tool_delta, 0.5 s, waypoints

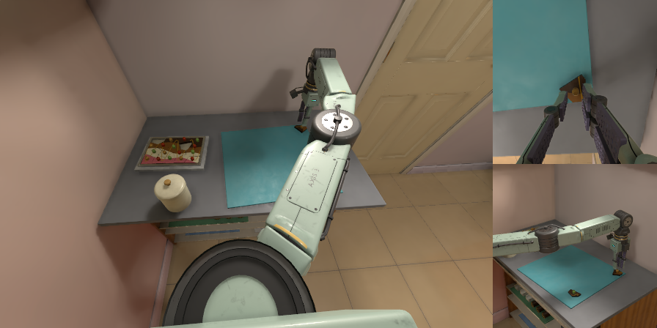R 255 484 651, 0 100 0, -1 0 100, 23. Base. Camera 541, 0 77 64, 100 0 0

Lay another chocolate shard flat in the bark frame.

R500500521500500500496 B500500500
